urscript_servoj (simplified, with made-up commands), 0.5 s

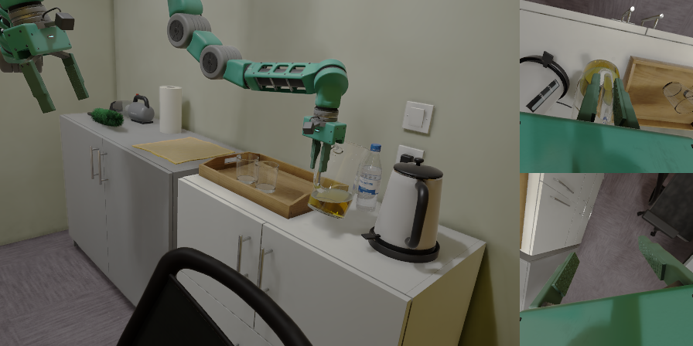R joints -14 27 14 81 139 149 -104, 542 -25 359, 6 33 -94, 92 -39 -8, 104. L joints 37 14 34 47 141 117 -143, 448 568 173, 0 -1 -100, -92 -40 1, 21. Torso joints 608. Base. Camera 1405 133 499, -91 26 -31, 25 97 7
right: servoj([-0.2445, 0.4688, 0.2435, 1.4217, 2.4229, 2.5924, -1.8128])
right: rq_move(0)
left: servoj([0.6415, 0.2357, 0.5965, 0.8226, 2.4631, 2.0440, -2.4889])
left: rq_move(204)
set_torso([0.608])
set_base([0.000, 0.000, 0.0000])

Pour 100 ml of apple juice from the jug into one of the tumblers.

right: servoj([-0.2454, 0.4708, 0.2412, 1.4207, 2.4274, 2.5873, -1.8082])
left: servoj([0.6370, 0.1953, 0.6434, 0.8562, 2.4102, 2.0895, -2.5136])
left: rq_move(255)
set_base([0.000, 0.000, 0.0001])
